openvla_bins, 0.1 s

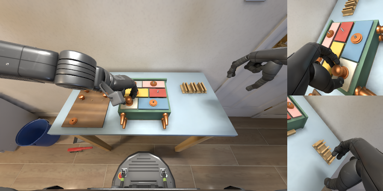R 344 -54 339, 0 60 80, -33 -75 57, 55, tips 15 12 125, 24 81 125, 6 82 125, -10 40 66, -22 39 59. L -66 13 407, -1 61 80, -65 60 -46, 31, tips 15 -24 124, 24 -69 125, 6 -69 126, -10 -41 65, -22 -40 58. Base. Head 0 46. Camera 468, 0 -60 -80

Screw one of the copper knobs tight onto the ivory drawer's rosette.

128 128 128 128 128 128 145 128 128 128 128 128 128 128 128 128 128 128 128 128 128 128 129 128 129 129 106 97 80 128 128 128 128 128 128 128 128 128 128 128 128 128 128 128 128 128 128 128 128
